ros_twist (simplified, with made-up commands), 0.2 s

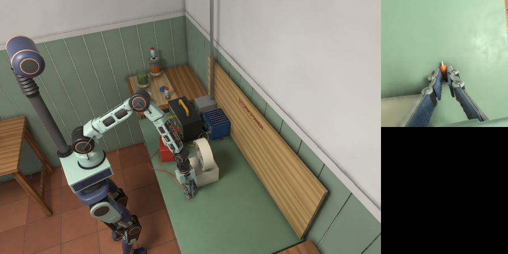R 424 -343 823, -2 -23 -97, -100 10 0, 13. Base. Camera 40 -1100 2149, 35 64 -69, 85 -53 -5

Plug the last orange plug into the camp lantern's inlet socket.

twist: {linear: {x: -0.008, y: 0.012, z: 0.097}, angular: {x: 0.01, y: -0.01, z: 0.03}}
gripper: {position: 0.000}
cmd_vel: {linear: {x: 0.000, y: 0.000}, angular: {z: 0.00}}
